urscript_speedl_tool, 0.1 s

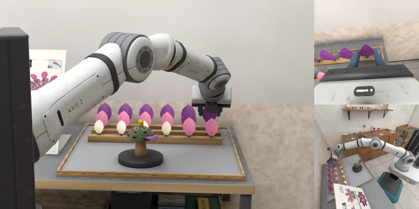R 163 387 1529, 5 66 75, 100 0 -6, 42. Camera 464, 0 23 97, 100 -1 0

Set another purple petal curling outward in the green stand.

speedl(in_tool([-0.025, -0.038, -0.161, 0.00, 0.00, 0.00]), a=5)
rq_move(165)
